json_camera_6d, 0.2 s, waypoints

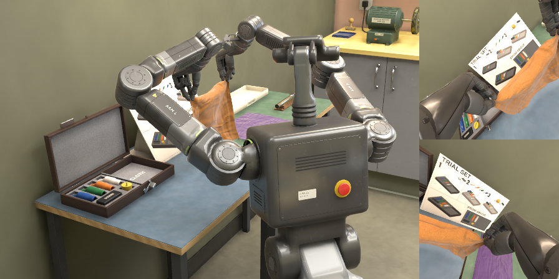R 59 -222 2097, 2 92 38, -71 -25 65, 0, tips 15 41 123, 22 52 126, 4 47 126, -12 47 122, -28 49 109. L -65 -143 1910, 3 93 37, 71 24 -66, 0, tips 15 -39 124, 25 -49 125, 5 -44 123, -10 -43 56, -22 -42 51. Base. Camera 862, -2 -93 -37
{"right": {"position": [0.059, -0.222, 2.097], "rotation": [-0.699, 0.289, -0.654, -0.715, -0.253, 0.652], "gripper": 0.000, "thumb": [0.015, 0.041, 0.123], "index": [0.022, 0.052, 0.126], "middle": [0.004, 0.047, 0.126], "ring": [-0.012, 0.047, 0.122], "little": [-0.028, 0.049, 0.109]}, "left": {"position": [-0.065, -0.143, 1.910], "rotation": [0.700, -0.284, 0.655, 0.714, 0.245, -0.656], "gripper": 0.000, "thumb": [0.015, -0.039, 0.124], "index": [0.025, -0.049, 0.125], "middle": [0.005, -0.044, 0.123], "ring": [-0.010, -0.043, 0.056], "little": [-0.022, -0.042, 0.051]}, "base": [0.000, 0.000, 0.000]}

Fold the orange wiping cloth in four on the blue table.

{"right": {"position": [0.059, -0.221, 2.097], "rotation": [-0.698, 0.289, -0.655, -0.715, -0.252, 0.652], "gripper": 0.000, "thumb": [0.020, 0.077, 0.101], "index": [0.019, 0.028, 0.113], "middle": [0.005, 0.036, 0.119], "ring": [-0.012, 0.047, 0.122], "little": [-0.027, 0.049, 0.109]}, "left": {"position": [-0.065, -0.142, 1.910], "rotation": [0.699, -0.284, 0.656, 0.714, 0.244, -0.656], "gripper": 0.000, "thumb": [0.021, -0.079, 0.101], "index": [0.016, -0.028, 0.114], "middle": [0.004, -0.030, 0.112], "ring": [-0.010, -0.044, 0.056], "little": [-0.021, -0.041, 0.051]}, "base": [0.000, 0.000, 0.000]}
